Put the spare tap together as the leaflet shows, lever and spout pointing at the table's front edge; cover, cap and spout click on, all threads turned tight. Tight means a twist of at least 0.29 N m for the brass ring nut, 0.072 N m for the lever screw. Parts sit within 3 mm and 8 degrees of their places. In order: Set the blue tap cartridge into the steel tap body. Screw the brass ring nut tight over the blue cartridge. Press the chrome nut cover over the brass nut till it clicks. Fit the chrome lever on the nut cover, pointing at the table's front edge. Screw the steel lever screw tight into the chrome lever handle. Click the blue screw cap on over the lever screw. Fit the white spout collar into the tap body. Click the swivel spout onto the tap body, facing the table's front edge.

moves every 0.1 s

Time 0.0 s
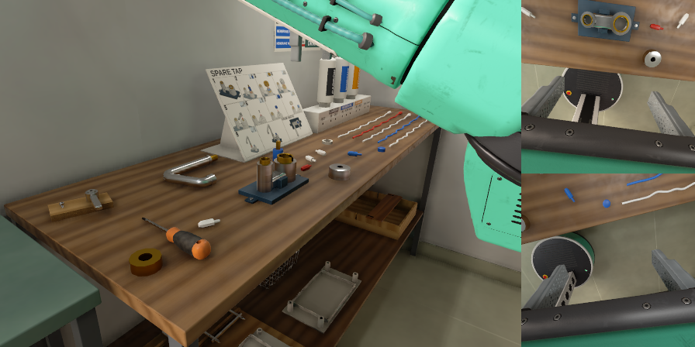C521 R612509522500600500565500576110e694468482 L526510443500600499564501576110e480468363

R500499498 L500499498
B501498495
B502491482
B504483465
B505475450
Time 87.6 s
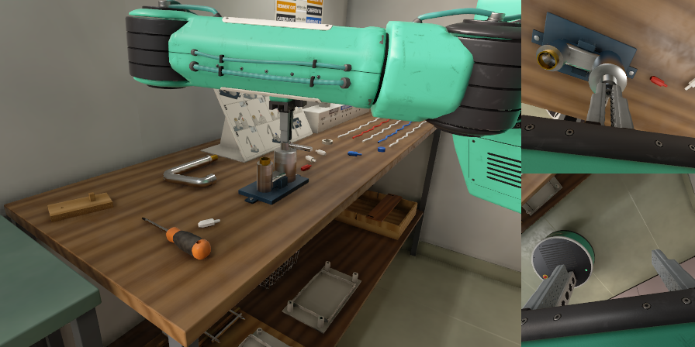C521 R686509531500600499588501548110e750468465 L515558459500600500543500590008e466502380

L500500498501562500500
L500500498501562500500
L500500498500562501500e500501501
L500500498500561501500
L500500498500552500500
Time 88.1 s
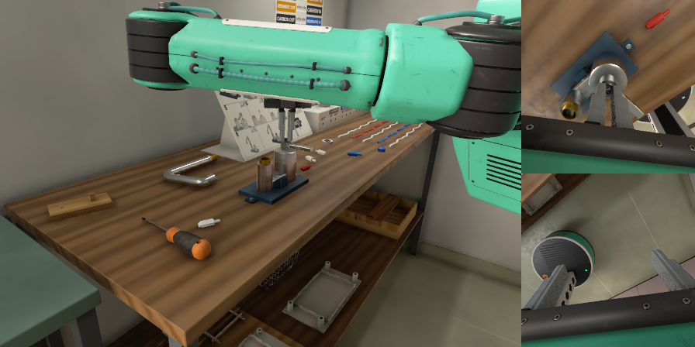C521 R686509531500600499588501548110e749468465 L515558459500600500600500491008e466502380

L500500498500530500500
hold
hold
L500500498500501500510
L500500498500501500506
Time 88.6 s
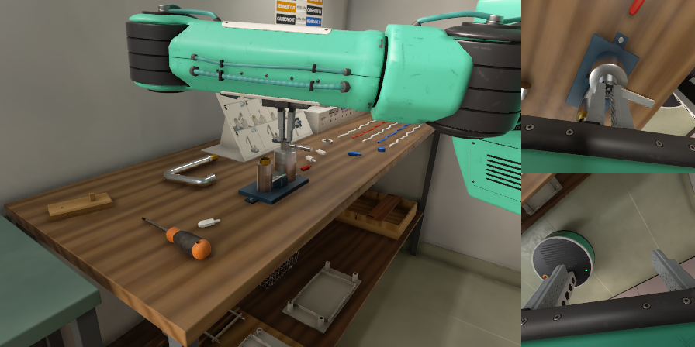C521 R686509531500600499588501548110e749468465 L515558459500600500594500465017e466503380

L500500498501499500500
L500500498500480499500
L500500498500457499500e500498500
L500500499499444499500
L500500499499440500500
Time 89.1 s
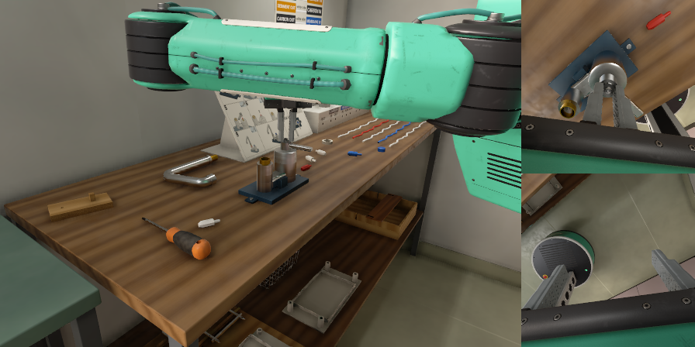C521 R686509531500600499588501548110e750467465 L515558459501600500599499516014e466502380

L500500499500439500500e501497502
L499500498500440499500
L499500498500440499500
L500500498499439499500
L500500499500440499500e500497500
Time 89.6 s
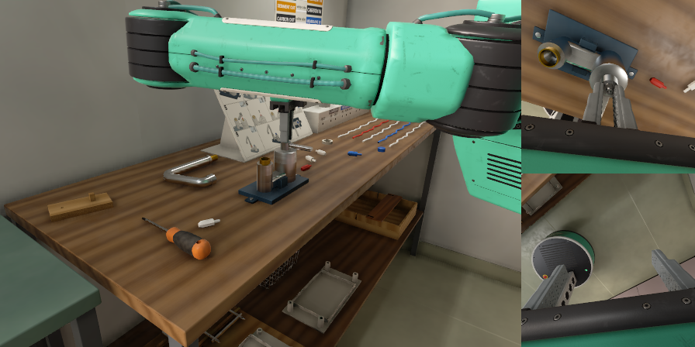C521 R686509531500600499588501548110e750468465 L516558459500600500529500596014e466502380

L500500499500440500500
L499500499499440500500
L500500499500440499500e501497501
L499500499500440499500
L499500498500440499500
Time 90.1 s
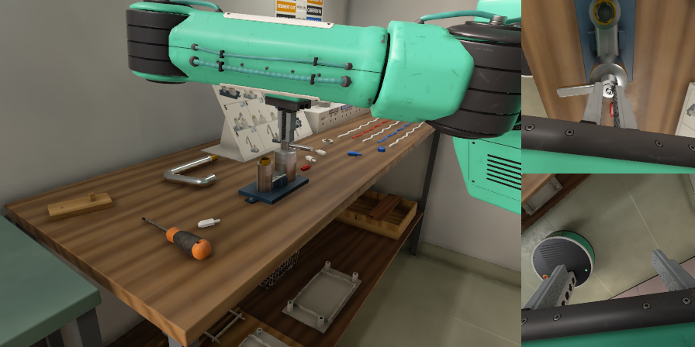C521 R686509531500600499588501548110e749468465 L516558459501600500428500569014e466500380

L499500498499440500500
L500500498499440500500e500496501
L500500498499440499500
L500500498500439499500
L500500498500439500500e500497500
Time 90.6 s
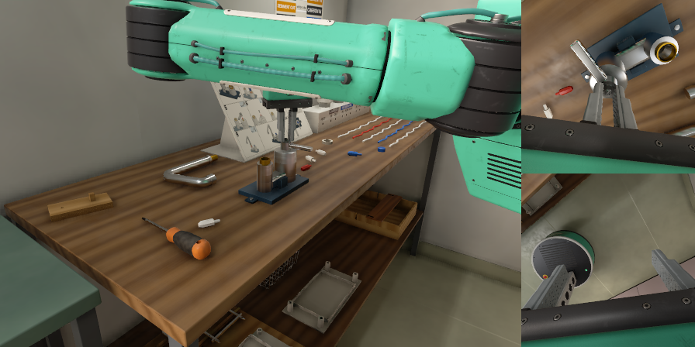C521 R686509531500600499588501548110e750468465 L515558459501600500406501466014e466499379

L500500498499440500500
L500500499499440499500
L500500499499440499500e501497502
L499500499500440500500
L500500498500440500500
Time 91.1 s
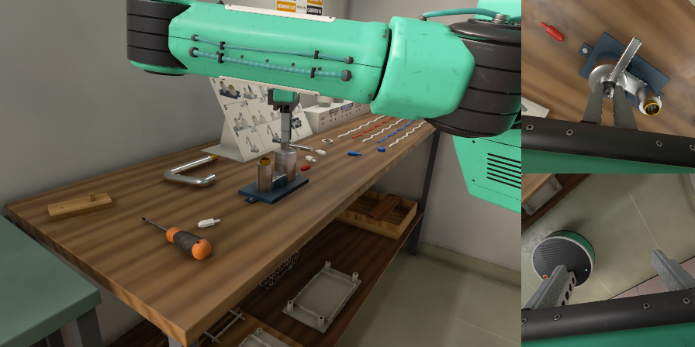C521 R686509531500600499588501548110e750468465 L515558459500600500488500401014e467497380

L500500498500440499500
L500500499499441499500e501496502
L499500499499460499500
L499500499500483500486
hold
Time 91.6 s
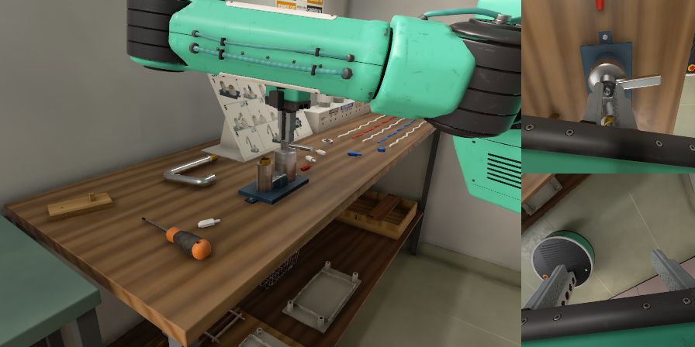C521 R686509531500600499588501548110e750468465 L515558459500600500563500423010e467496379

L500500498
hold
L500500497500502500500
L500500497500520500500
L500500497500544500500
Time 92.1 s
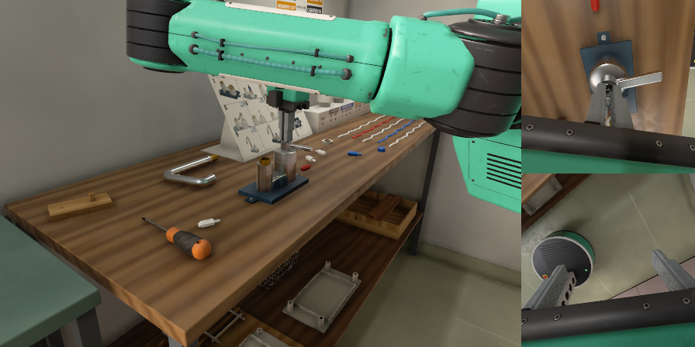C521 R686509532500600499588501548110e750468465 L515558459500600501555500417008e467496379

L500500497500558500500e500503501
L500500497500561501500
L500500497501561501500
L500500497501562500500e501503502
L500500497500562500500
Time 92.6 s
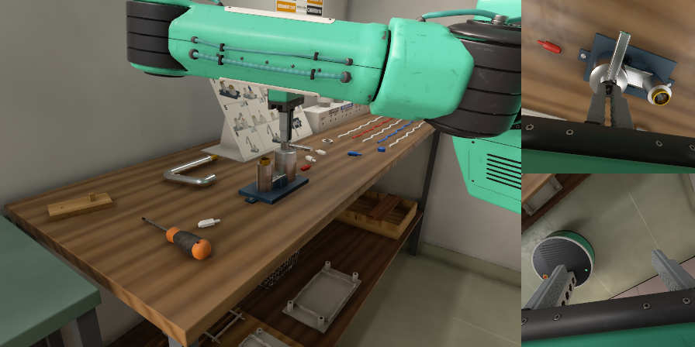C521 R686509532500600499588501548110e750468465 L515558459500600500453500412008e467498379

L500500497500562501500
L500500497501561500500
L500500497500561500500e500502501
L500500497500562500500
L500500497501562500500
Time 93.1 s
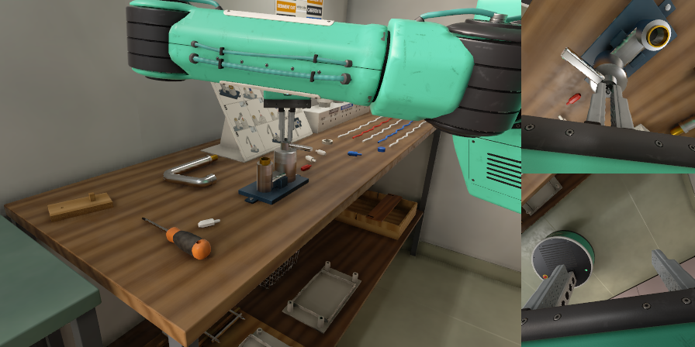C521 R686509532500600499588501548110e750468465 L515558459500600500401500514008e466499380

L500500497501561500500e500503500
L500500497500562500500
L500500497500562501500
L500500497501561500500
L500500497500561500500e500502501
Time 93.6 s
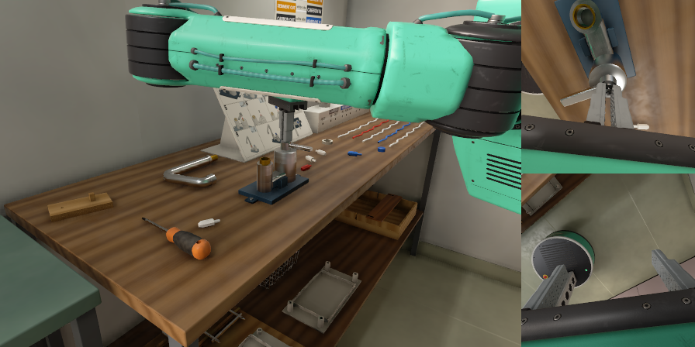C521 R686509532500600499588501548110e750468465 L515558459500600500458500591008e466501379

L500500497500562501500
L500500497500562501500
L500500497500561500500e501502502
L500500497500561500500
L500500497500562500500
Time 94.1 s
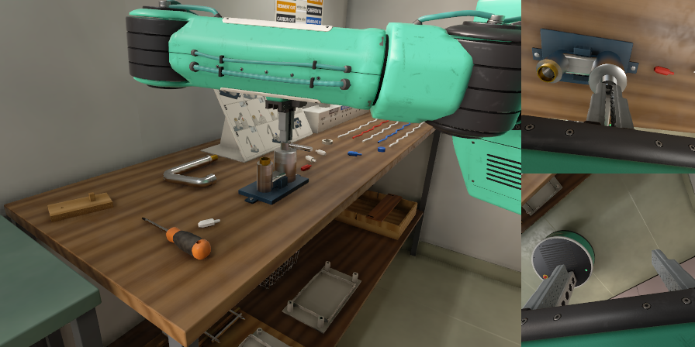C521 R686509532500600499588501548110e750468465 L515558459500600500571500571008e466502380

L500500497501562500500e500502500
L500500497501561500500
L500500497500561500500
L500500497500560501500
L500500497500542500500e501500502
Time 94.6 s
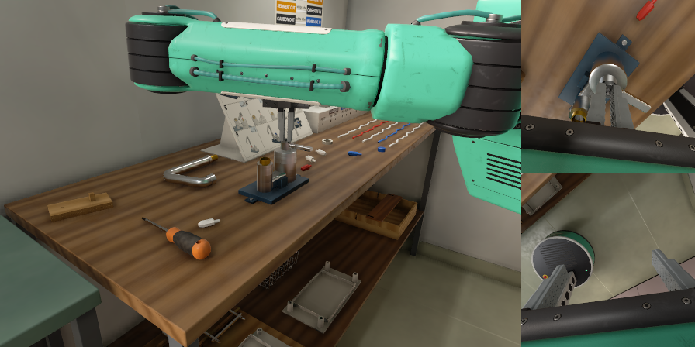C521 R686509532500600499588501548110e750468465 L515558459500600500596500473008e466503380

L500500497500518500500
L500500497500505500500
hold
L500499498500500500500
hold
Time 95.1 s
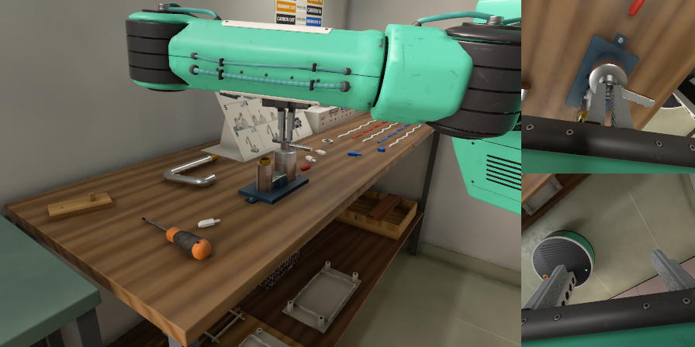C521 R686509531500600499588501548110e749468465 L515558459500600500594500466008e466503380

hold
hold
L500499499500500500500
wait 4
L500499498500500500510
L500499498500500500506
hold
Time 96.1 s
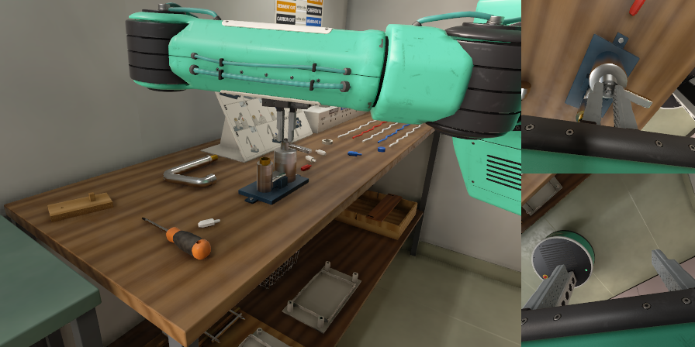C521 R686509531500600499588501548110e749468465 L515558459500600500594500466014e466503380

L500500499
L500500499500490500500
L500500498500467499500
L500500498500449499500
L500500498499441499500e500497500
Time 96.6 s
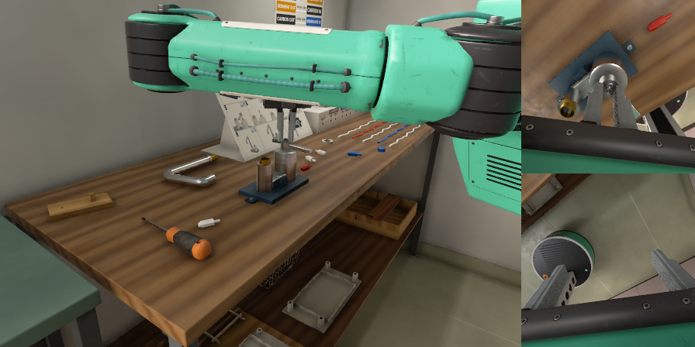C521 R686509531500600499588501548110e749468465 L515558459501600500598499518014e466503379

L501500498499440499500
L500500499500440500500
L500500499500440500500
L499500499500440499500e501496501
L499500499500440499500
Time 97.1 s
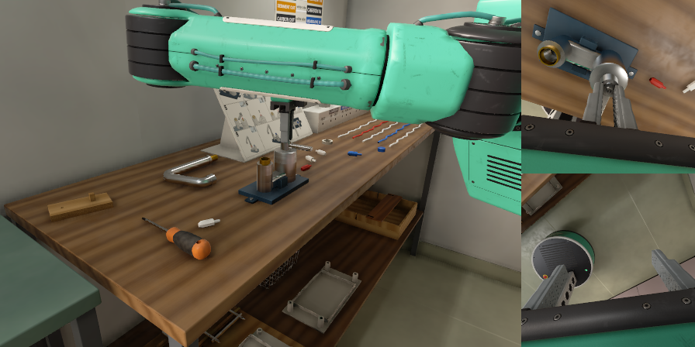C521 R686509531500600499588501548110e749468465 L515558459501600500528500596014e466501380

L499500499499440500500
L500500499499440499500
L500500499500439499500e500498500
L499500498500440500500
L499500498499440500500
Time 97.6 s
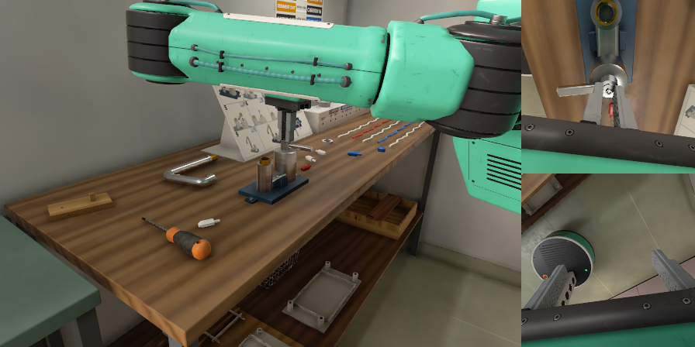C521 R686509531500600499588501548110e749468465 L515558459500600500434500575014e466500380

L500500498499440499500e501495501
L500500498500440499500
L500500498500440500500
L499500498499440500500
L500500499499440499500e501497502
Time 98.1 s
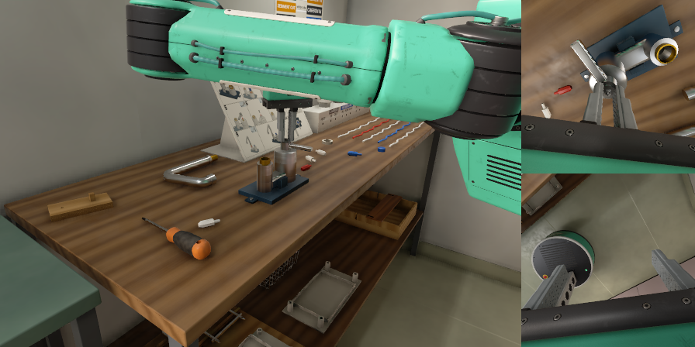C521 R686509531500600499588501548110e749468465 L515558459500600500403500475014e466499380

L500500499500440499500
L500500498500440500500
L500500498499440500500
L500500498499439499500e501497502
L500500499500440499500
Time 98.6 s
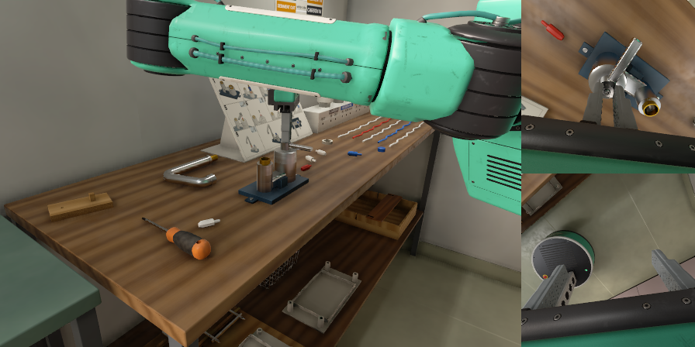C521 R686509531500600499588501548110e749468465 L516558459501600500490500400014e467497379

L499500499500440500500e501495501
L499500499499440499500
L499500499499450499500
L499500498500474500500
L500500498500493500486
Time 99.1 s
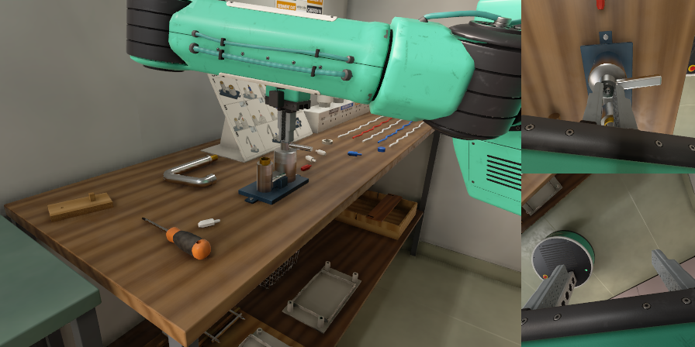C521 R686509531500600499588501548110e749468465 L515558459500600500563500423014e467496379

hold
hold
hold
L501500498500511500500
L501500498500535500500e500500501
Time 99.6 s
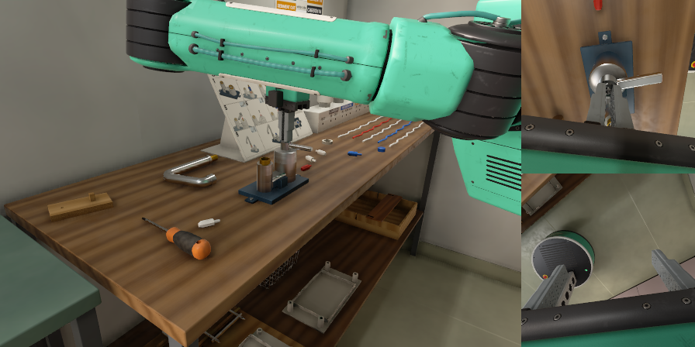C521 R686509531500600499588501548110e749468465 L515558459501600500554500416008e467496379

L501500498500553501500
L501500497501560501500
L501500497501562500500
L501500497500562500500e500503501
L501500497500562500500
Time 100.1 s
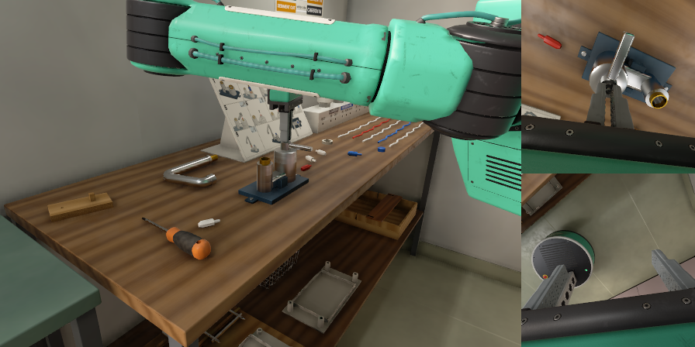C521 R686509532500600499588501548110e749468465 L515558459500600500451500413008e467497380

L501500497500561500500
L501500497501561500500e500504501
L501500497501561500500
L500500497500561500500
L500500497500562500500e500503501
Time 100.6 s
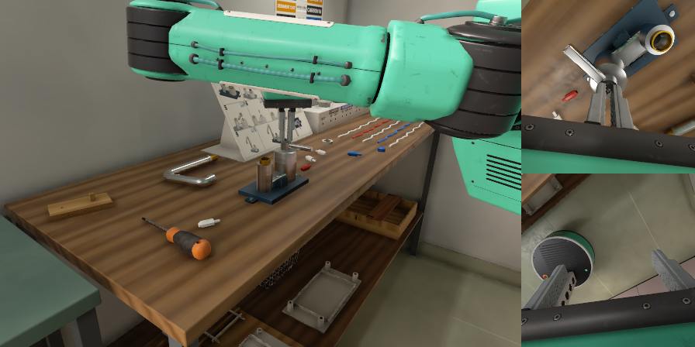C521 R686509532500600499588501548110e750468465 L515558459500600500400500505008e466499380

L500500497500555500500
L500500497500539500500
L500500497500526500500
L500500497500522500500
L500500497500521500500
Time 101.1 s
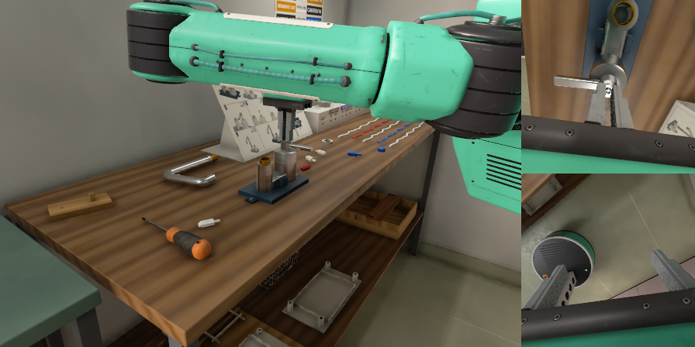C521 R686509532500600499588501548110e750468465 L515558459500600500420500561008e466500380

L500500497500521500500
L500500497500529500500e500499500
L500500497500544500500
L500500497501556500500
L500500497501561500500e500503500
